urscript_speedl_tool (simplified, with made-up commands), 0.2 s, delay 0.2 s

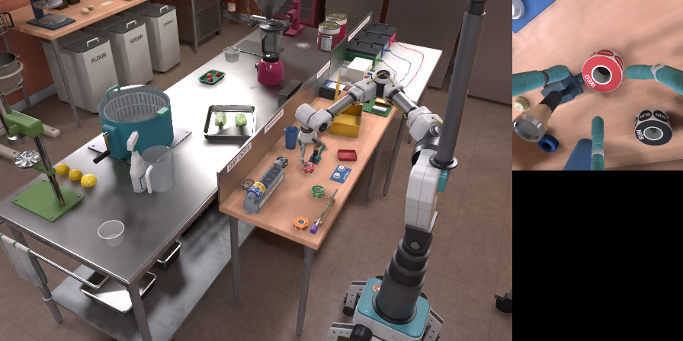R 262 1237 1640, 13 96 24, -99 14 0, 73, tips 0 -43 200, 37 21 199, -37 22 199. Base. Camera 1318, 1 63 78, 100 -1 0

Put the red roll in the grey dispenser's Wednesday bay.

speedl(in_tool([0.006, 0.004, 0.017, 0.00, 0.00, 0.00]), a=5)
rq_move(148)
set_thumb([0.000, 0.000, 0.000])
set_index([0.000, 0.000, 0.000])
set_middle([0.000, 0.000, 0.000])
set_base([0.000, 0.000, 0.00])
